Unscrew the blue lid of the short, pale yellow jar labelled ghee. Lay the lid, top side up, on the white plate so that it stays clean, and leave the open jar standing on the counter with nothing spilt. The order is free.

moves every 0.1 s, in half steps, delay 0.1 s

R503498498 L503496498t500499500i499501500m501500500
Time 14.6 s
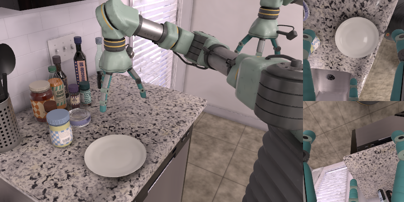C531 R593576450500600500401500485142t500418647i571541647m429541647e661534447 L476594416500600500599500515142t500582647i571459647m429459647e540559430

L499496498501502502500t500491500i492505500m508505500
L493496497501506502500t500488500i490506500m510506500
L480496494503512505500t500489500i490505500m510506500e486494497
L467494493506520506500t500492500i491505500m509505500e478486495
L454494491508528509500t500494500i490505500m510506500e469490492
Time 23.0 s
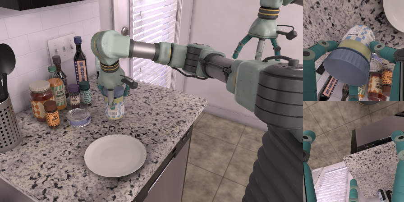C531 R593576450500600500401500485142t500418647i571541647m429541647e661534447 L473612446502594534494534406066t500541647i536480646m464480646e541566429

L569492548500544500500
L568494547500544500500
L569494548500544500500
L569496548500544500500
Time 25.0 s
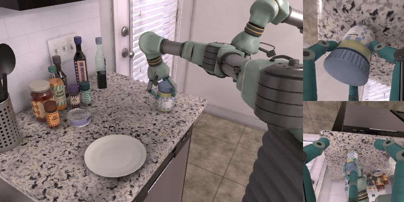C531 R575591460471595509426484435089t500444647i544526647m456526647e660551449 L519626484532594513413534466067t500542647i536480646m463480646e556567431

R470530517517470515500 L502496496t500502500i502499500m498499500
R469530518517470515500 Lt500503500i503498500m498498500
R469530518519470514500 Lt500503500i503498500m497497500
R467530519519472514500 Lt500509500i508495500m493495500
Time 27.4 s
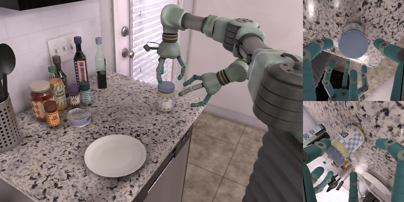C531 R542625477424560524503540408092t500446647i547527647m453527647e653589439 L520607484500600500478500598085t500550647i543475646m456475646e569548433

L502496496500628500500
L502496496500624500500
L502496496502608499500
L502496496500588500500
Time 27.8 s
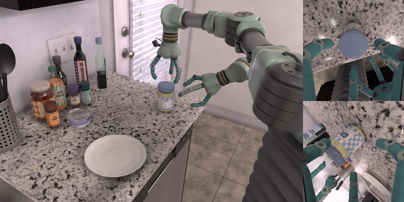C531 R542625477424560524503540408092t500446647i547527647m453527647e653589439 L520607484500600500553500585085t500550647i543475646m456475646e569543432

L501496497500562500500
L501498497500542500500
hold
L502496496500508500500
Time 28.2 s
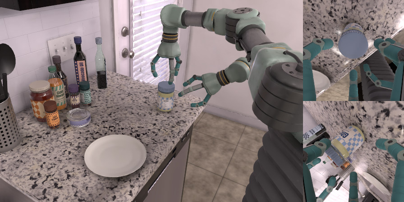C531 R542625477424560524503540408092t500446647i547527647m453527647e653589439 L520607484500600500577500564085t500550647i543475646m456475646e568541432

L502496496
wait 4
R503494493 L502498496
hold
R504494495 L501498494
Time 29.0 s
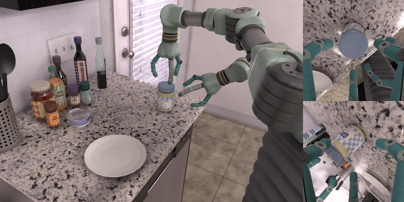C531 R542624477424560524503540408092t500446647i547527647m453527647e653589439 L520607484500600499577500563085t500550647i543475646m456475646e568541432

hold
hold
hold
R499498498 L503498498501506502500
R494502499 L503502498501512502500
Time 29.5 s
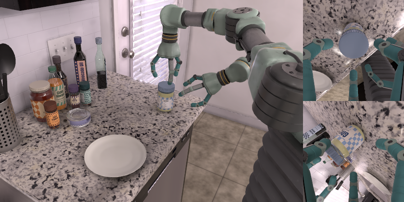C531 R542624477424560524503540408092t500446647i547527647m453527647e654589439 L520608483500600500577500563085t500550647i543475646m456475646e568541432

R486506500 L503506498500522500500
R479508501 L503512498500532500500
R473510503 L503514498500540500500
R473510506 L503516498500542500500
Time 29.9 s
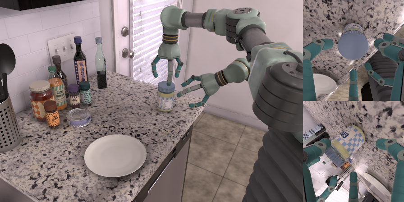C531 R539626478424560524503540408092t500446647i547527647m453527647e649589438 L520610484500600500586500550085t500550647i543475646m456475646e569542432

R471510507 L503514498500542500500
R471510507 L502514496500542500500
R473510506 L502514496502542499500
R474510505 L502516496500542500500
